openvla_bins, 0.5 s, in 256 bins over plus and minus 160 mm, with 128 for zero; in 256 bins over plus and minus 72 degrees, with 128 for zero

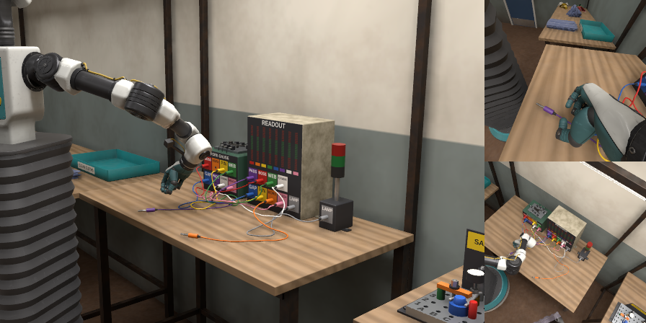R -278 116 1952, -39 92 -7, -41 -10 91, 12, tips 17 28 107, 17 66 108, 6 43 74, -10 41 66, -21 39 60. Base. Camera 1435, 0 -98 -21

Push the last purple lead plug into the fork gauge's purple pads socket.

114 146 127 134 122 129 33 128 128 128 128 128 128 128 128 128 128 128 128 128 128 128 128 128 128
